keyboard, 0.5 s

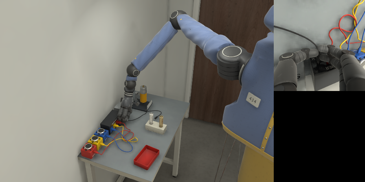R -103 1213 1509, -17 94 -29, -41 -34 -85, 0, tips 0 -14 159, 15 4 160, -15 11 161. Base. Camera 1243, -1 54 84, 100 2 0

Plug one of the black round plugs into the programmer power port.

> d2 f2
